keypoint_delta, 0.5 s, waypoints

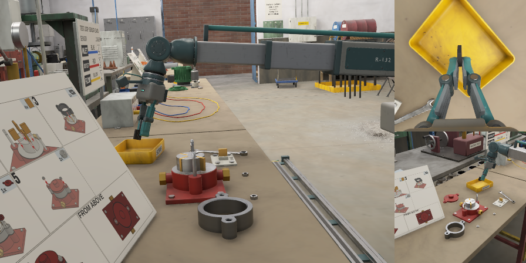R -163 229 1198, -24 95 -20, -63 0 78, 5. Base. Camera 302, -1 20 98, 100 5 0

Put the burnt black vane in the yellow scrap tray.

R497502504497500503503500495 B500500500
